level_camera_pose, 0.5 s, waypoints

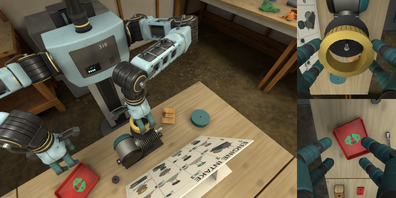R -311 507 150, 0 100 0, 54 0 -84, 41, tips 18 -29 131, 19 29 131, -19 28 131, -19 -29 131. L -62 479 268, 1 100 1, -54 -1 84, 67, tips 19 41 127, 19 -42 128, -19 -42 129, -19 42 130. Base. Camera 723, -5 79 61, 100 7 0
R422627287500600500554500416041t500500500i500500500m500500500r500500500 L484620317501600501446499584067t500500500i500500500m500500500r500500500 B500500500

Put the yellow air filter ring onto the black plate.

R422627287500600500554500416042 L484625317500600500446500584052t500490499i500517498m500516499r500484499
